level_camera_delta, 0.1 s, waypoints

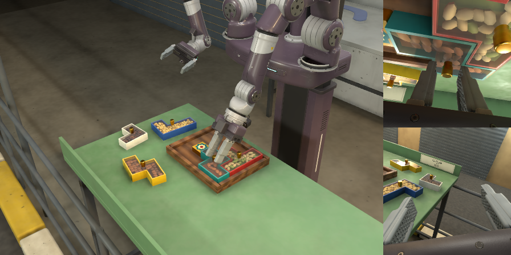R -97 661 1498, -54 7 -84, -78 -41 47, 94. L 46 754 988, -47 81 -34, 59 0 -81, 32. Base. Camera 818, -2 55 84, 100 3 0

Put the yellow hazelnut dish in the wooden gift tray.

R500500500500500500500 L494491500500500500500 B501501500
